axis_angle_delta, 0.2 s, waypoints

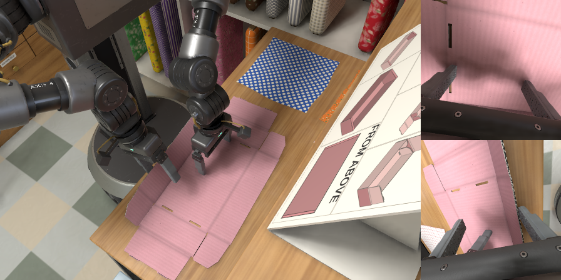R 505 -227 74, 41 6 -91, -90 -14 -41, 90. L 540 -80 15, 1 0 -100, 16 -99 0, 110. Base. Camera 954 -442 887, -43 37 -83, 73 68 -8

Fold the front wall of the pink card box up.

right position: 1.8 0.4 0.4; rotation: 0.72 -0.57 -0.39 0.6; gripper: 8.9
left position: -0.1 -0.1 -0.5; rotation: -0.11 0.53 -0.84 0.6; gripper: 11.0
